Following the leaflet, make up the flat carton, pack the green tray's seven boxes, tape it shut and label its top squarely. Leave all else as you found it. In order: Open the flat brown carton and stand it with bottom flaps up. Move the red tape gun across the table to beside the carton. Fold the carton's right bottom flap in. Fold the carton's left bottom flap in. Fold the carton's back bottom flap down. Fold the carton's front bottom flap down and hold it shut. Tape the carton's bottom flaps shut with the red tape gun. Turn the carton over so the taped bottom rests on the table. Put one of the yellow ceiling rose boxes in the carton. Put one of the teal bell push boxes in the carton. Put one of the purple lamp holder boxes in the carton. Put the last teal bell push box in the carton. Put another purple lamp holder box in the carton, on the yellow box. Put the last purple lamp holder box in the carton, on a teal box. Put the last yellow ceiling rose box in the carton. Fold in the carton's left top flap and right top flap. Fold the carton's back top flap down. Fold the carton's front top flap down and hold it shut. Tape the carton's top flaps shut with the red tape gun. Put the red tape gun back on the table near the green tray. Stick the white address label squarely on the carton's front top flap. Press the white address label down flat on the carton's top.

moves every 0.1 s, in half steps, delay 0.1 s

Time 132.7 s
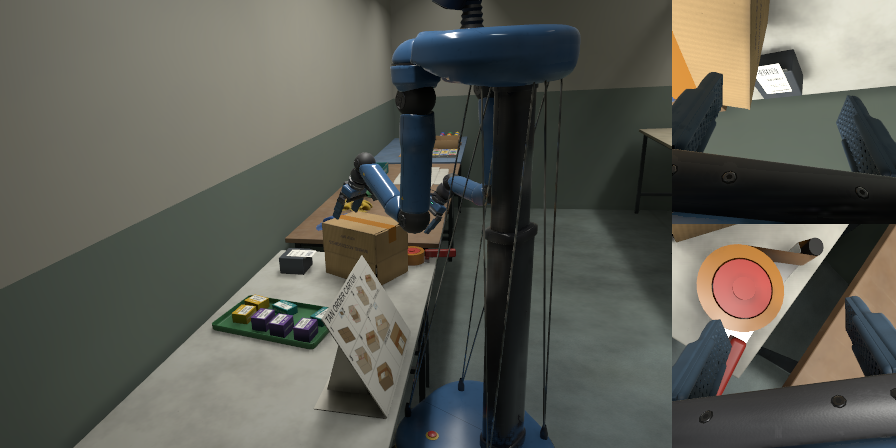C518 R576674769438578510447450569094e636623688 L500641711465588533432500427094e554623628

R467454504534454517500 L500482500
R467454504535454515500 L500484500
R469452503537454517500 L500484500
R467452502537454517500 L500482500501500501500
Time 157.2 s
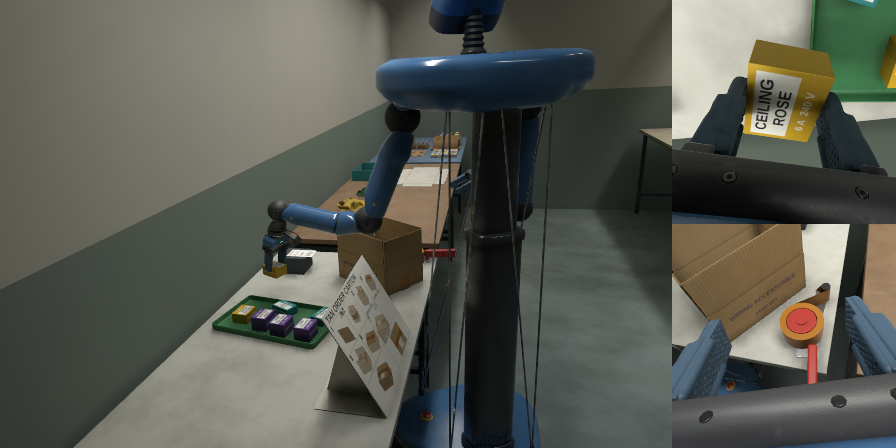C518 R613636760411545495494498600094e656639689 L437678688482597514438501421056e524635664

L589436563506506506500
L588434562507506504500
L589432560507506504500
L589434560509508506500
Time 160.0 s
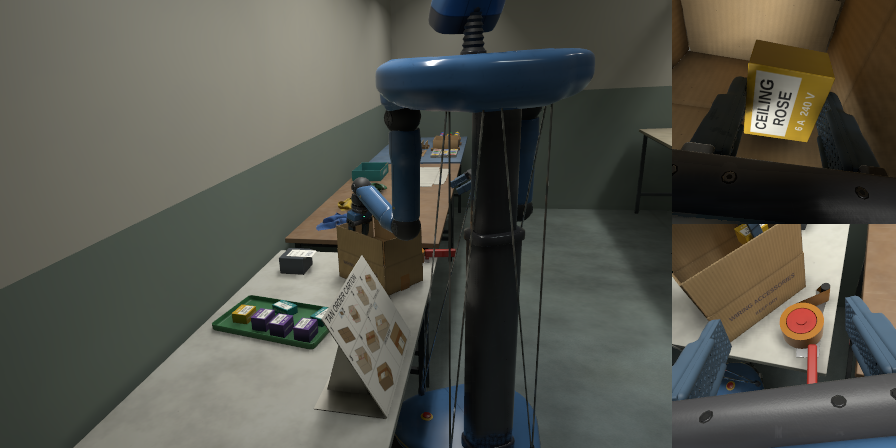C518 R613636760411545496494498600094e656639689 L511684735489599513421500439056e552640656

L499606501
L499592501
L497568503
L497546503500500500511
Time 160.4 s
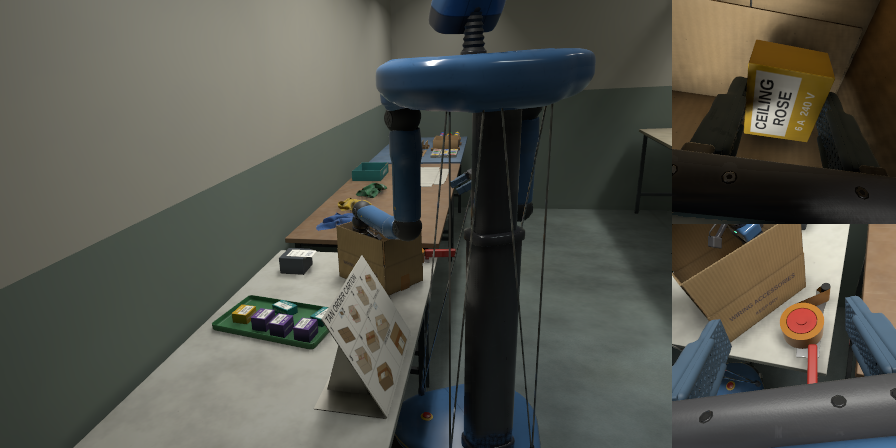C518 R613636760411545496494498600094e656639689 L510705735489598514421500439056e552640656

L499522501
hold
hold
hold
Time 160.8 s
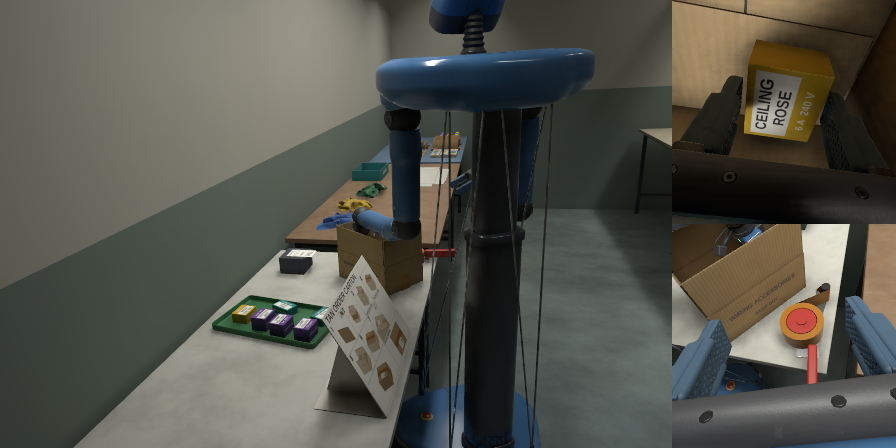C518 R613636760411545496494498600094e656639689 L510708735489599514421500439067e552640656

hold
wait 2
L501462499
L503422497
L504394496
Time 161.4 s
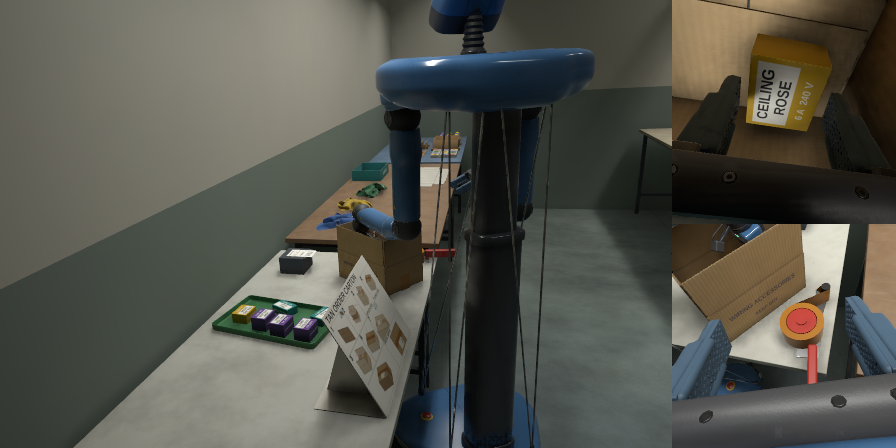C518 R613636760411545495494498600094e656639689 L510699735489598514421500439067e552640655

L504380493
L504372493
L503372494501500501500
L499374493509498506500
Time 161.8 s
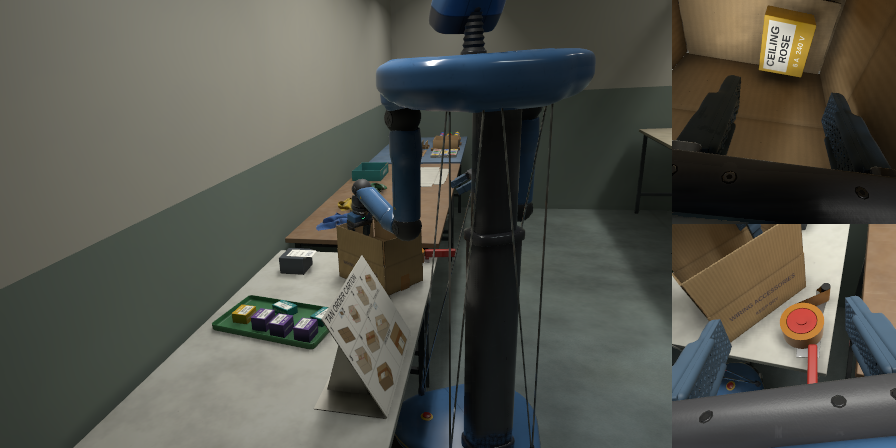C518 R613636760411545495494498600094e656639689 L511672734489598515421500439067e551640657

L491384486516498510500
L464414459516496510500
L435448432510494510500
L416480417501490507500
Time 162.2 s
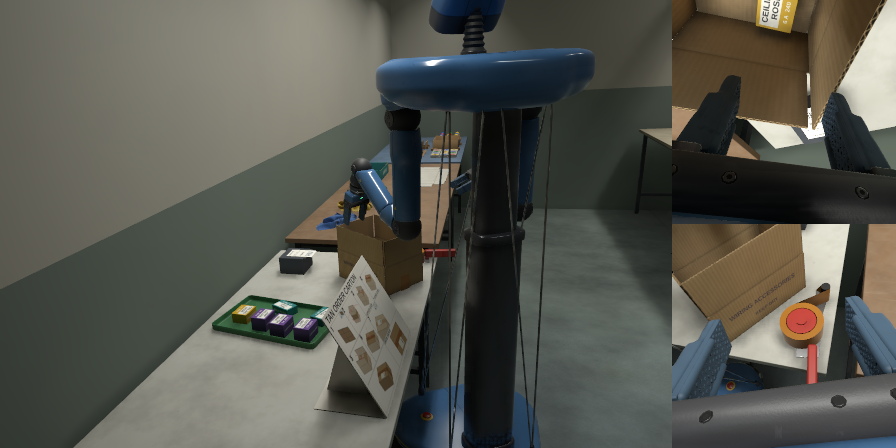C518 R613636760411545495494498600094e656639689 L504653725481595524422501437067e553639655

L409504410496488504500
L410524406492488500500
L416538406489490497500
L420548407487492493500
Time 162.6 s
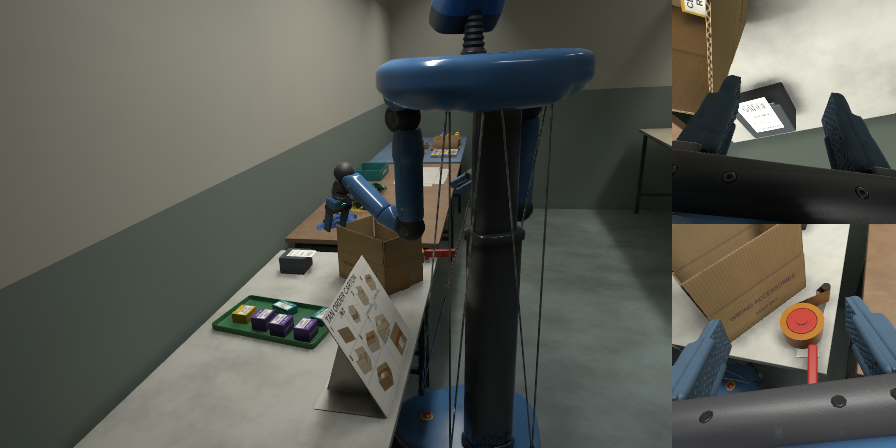C518 R613636760411545496494498600094e656639689 L485657705480596518428498431067e555639655

L425554406487492490500
L429558404486492489500
L430560403486494489500
L433560403489496489500
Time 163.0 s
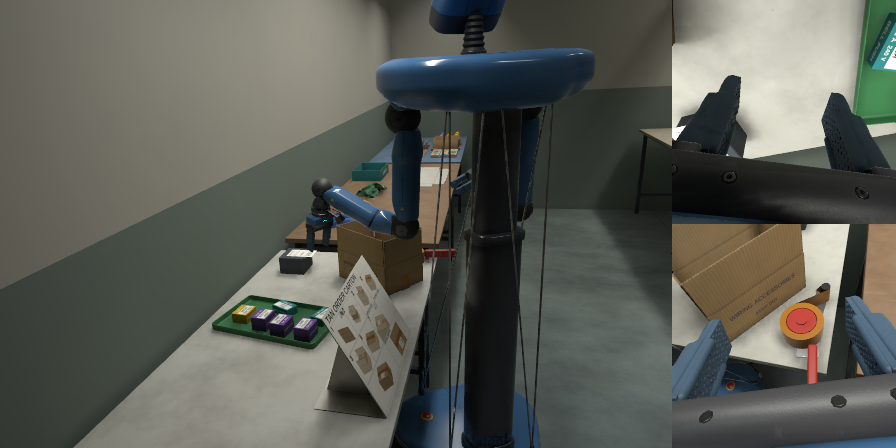C518 R613636760411545496494498600094e656639689 L469670685488599509431498428067e548640659

L434560401490496487500
L437558401491496489500
L439554403491496492500
L443548407491498492500
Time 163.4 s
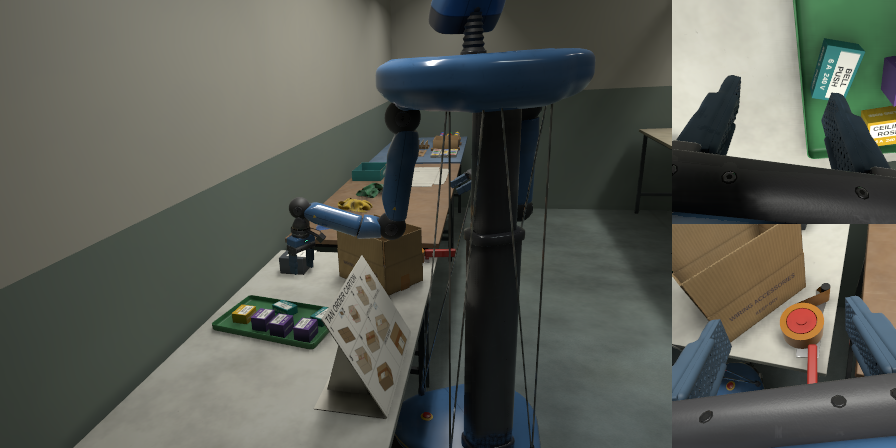C518 R613636760411545495494498600094e656639689 L455682664496600503433499426067e536638659

L451542418494498492500
L470526451
L490508482
hold
